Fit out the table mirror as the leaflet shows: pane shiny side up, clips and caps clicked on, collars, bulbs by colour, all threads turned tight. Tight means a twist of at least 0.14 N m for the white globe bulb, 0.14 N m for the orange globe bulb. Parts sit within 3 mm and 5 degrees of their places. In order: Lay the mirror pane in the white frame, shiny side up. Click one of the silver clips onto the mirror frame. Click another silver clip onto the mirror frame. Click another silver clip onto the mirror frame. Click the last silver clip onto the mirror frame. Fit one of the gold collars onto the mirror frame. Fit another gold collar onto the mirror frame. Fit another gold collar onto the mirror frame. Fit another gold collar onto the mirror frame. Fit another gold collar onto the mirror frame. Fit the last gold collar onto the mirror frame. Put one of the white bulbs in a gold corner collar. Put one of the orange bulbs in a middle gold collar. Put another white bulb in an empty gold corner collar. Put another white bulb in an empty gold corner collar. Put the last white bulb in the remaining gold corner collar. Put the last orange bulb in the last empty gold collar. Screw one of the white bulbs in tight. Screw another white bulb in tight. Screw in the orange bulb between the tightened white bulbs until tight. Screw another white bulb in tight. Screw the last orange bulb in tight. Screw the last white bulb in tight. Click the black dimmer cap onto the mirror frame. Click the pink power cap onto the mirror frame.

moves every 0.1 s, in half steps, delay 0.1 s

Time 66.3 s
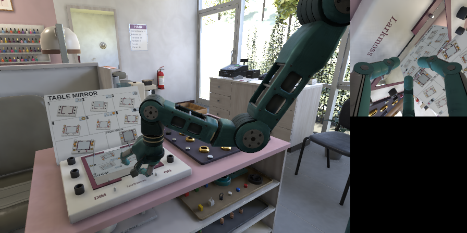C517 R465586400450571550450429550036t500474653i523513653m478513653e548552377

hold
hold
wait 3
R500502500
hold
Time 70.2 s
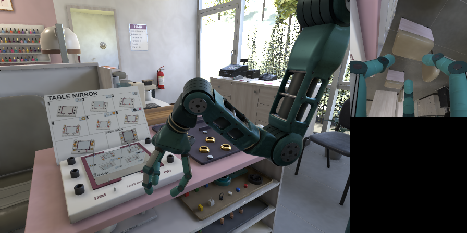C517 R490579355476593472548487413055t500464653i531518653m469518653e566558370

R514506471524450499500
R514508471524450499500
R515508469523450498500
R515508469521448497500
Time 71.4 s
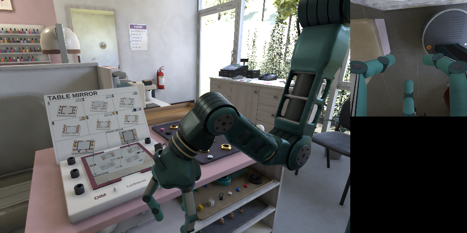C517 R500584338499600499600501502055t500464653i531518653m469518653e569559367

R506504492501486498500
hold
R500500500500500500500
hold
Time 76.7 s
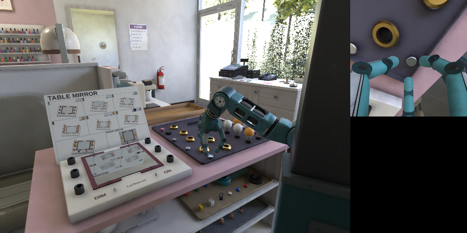C517 R533597437500600499553500415038t500474653i524514653m476514653e594560387

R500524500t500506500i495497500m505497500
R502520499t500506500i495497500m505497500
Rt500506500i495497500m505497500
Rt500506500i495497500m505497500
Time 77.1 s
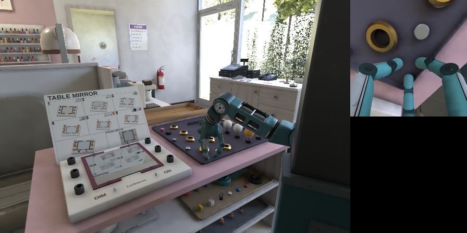C517 R533601437500600500553500415024t500481653i518511653m482511653e596560386

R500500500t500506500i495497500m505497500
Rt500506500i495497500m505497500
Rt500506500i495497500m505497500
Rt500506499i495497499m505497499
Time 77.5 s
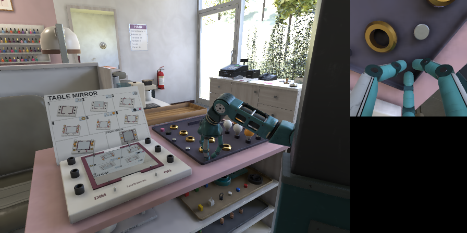C517 R533601437500600500553500415011t500488653i513507653m487507653e596560386

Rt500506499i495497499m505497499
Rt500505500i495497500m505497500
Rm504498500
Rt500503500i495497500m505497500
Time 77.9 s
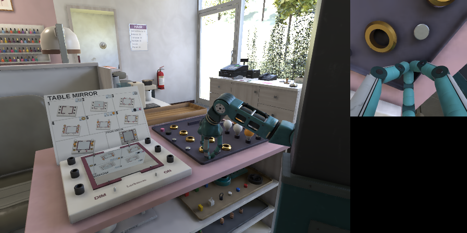C517 R533601437500600500553500415001t500493653i509505653m491505653e596560386

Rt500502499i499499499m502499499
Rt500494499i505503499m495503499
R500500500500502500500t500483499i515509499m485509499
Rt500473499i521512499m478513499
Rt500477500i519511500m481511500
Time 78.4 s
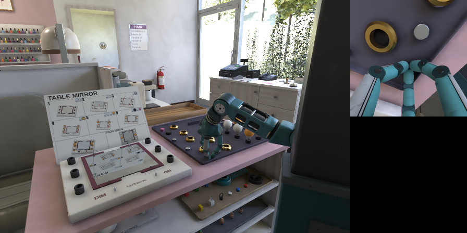C517 R533601437500600500553500415011t500487653i512507653m488507653e596560386

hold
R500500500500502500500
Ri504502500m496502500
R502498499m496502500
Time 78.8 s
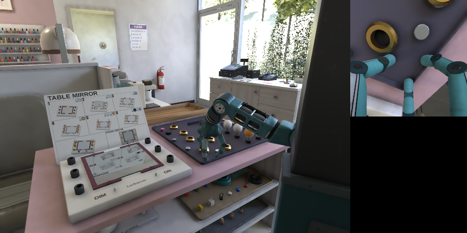C517 R533601438500600500552500415052t500464653i529517652m471517652e595560387

R502484499i504502500
R501466497
R499452498500498500500
R500448500i499500500m501500500
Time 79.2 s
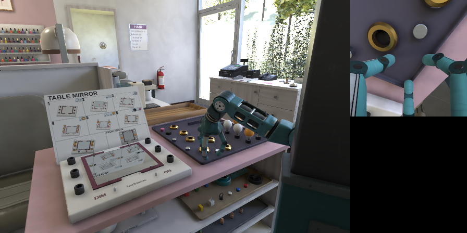C517 R533598437500600500552500414057t500464653i532518652m468518652e595560387

R499452503500498500500
R499462503
R500478500
R500492500
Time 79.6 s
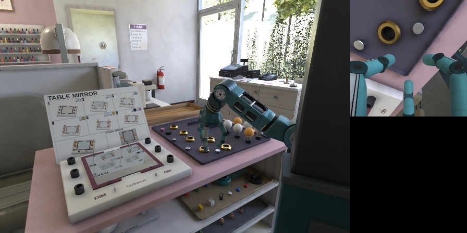C517 R533588437499600500553500415056t500464653i531518652m469518652e592559389

hold
hold
R512500514500502500500t500503499i498499500m502499500
R527500529500506500500t500504499m503498500
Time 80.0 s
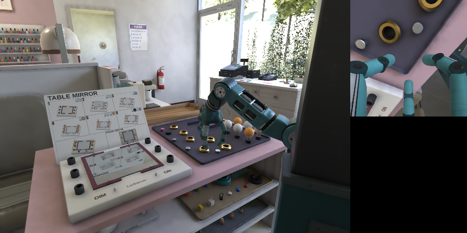C517 R533587437500600500553500415056t500464653i531518652m469518652e591559389

R541500544500508500500t500508498i492496498m508495498
R547500547500510500500t500501500i499500500m501500500
R543500543502510499500t500498501i500500501
R529500530
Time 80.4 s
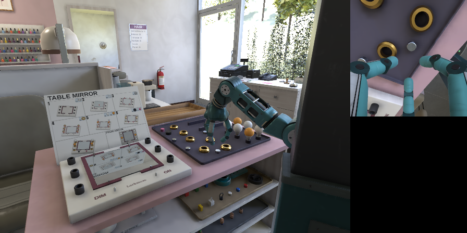C517 R542587447500600500547500412047t500468652i528516652m472516652e594559391

R515500515
R505500504500502500500
hold
hold
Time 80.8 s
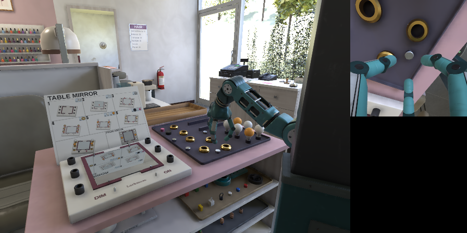C517 R544587449500600500545500411050t500467653i529517653m471517652e594559391

R500518500t500504500i497498500m502499501
R500536500t500506500i495497500m504498501
R502546499m504498500
R502544499t500506500i495497500m505497500
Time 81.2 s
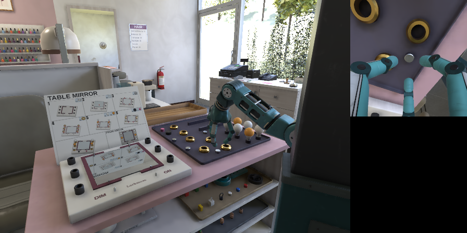C517 R544593449500600500546500411042t500472653i525514653m474515653e596559390

R503538501t500506500i495497500m505497500
R501530502t500506500i495497500m505497500
R500524500t500506500i495497500m505497500
R500518500t500506500i495497500m505497500
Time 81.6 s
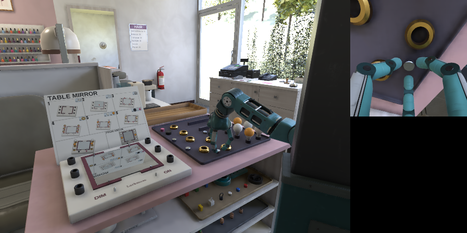C517 R544600449500600500545500411029t500479653i520511653m479512653e597560388

R500510500t500506500i495497500m505497500
R500504500t500506500i495497500m505497500
Rt500506500i495497500m505497500
Rt500503498i496498498m504498498
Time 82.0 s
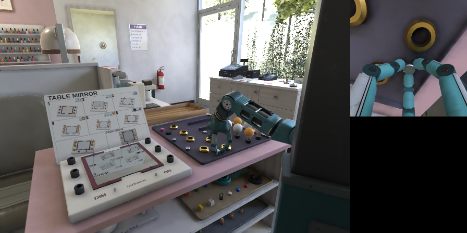C517 R544601449500600500545500411019t500484654i516509654m483510654e598560388

Rt500507496i490494494m510494494
Rt500512493i484491490m516491490
Rt500513493i483490490m517490490
hold
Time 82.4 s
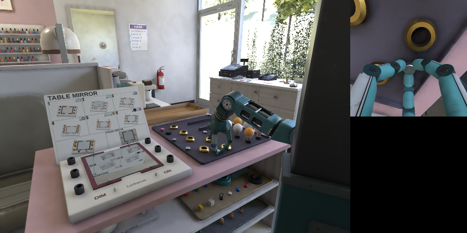C517 R544601449500600500546500411016t500486652i515508652m485509652e598560388

hold
R500478500
R501454502
R508434511500504500500
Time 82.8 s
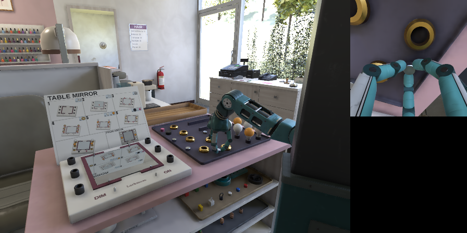C517 R544597449500600500545500411016t500486652i515508652m485509652e597560389

R519428524499510498500
R528428537500514500500
R534436543500518500500
R531450538499516498500
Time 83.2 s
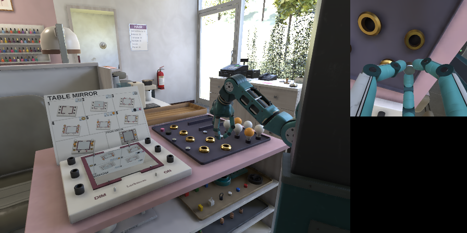C517 R550583456499600500537501407016t500486652i515508652m485509652e593558395

R521466527499512498500
R509482513
R505494504
hold
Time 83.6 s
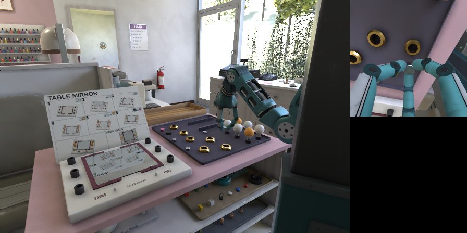C517 R553578459500600500532500405016t500486652i515508652m485509652e591557399

hold
hold
B495500502
B486500507
B474500513
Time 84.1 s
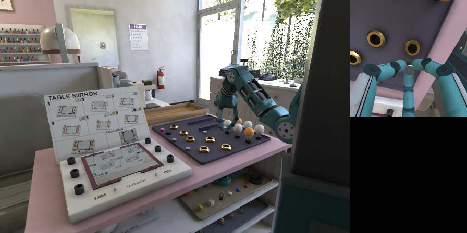C517 R552578459500600500532500405016t500486652i515508652m485509652e591557398

B464499518
B455499523
R495498494 B447499526
B440498529
